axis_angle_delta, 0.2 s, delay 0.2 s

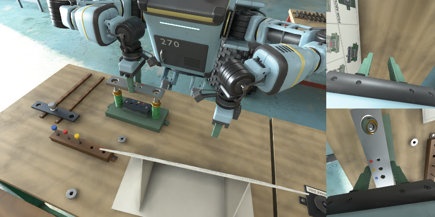R 430 -81 167, 1 0 -100, 100 1 1, 48. L 494 250 133, 0 0 -100, -100 0 0, 38. Base. Camera 931 205 617, -67 -22 -71, -35 94 4

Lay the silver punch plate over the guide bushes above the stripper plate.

right position: -0.2 0.0 -3.0; rotation: -0.66 0.55 -0.51 0.3; gripper: 3.7
left position: 0.0 0.0 0.0
base: 0.0 0.0 0.0
